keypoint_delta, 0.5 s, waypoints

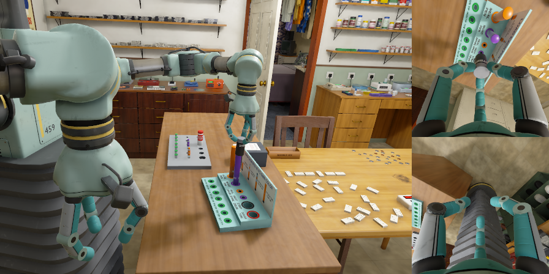R -136 290 322, 1 100 0, -99 1 -16, 43, tips 0 -29 147, 26 15 147, -25 15 146. L 133 347 862, -1 100 0, 44 0 90, 25, tips 0 22 146, 17 -9 145, -17 -11 146. Base. Camera 592, 2 37 93, 100 -4 0

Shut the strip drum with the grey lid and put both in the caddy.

R500500499504500501495500500t500500500i500500500m500500500 L529591426491501487513501511t500489495i487507494m515509492 B500500500
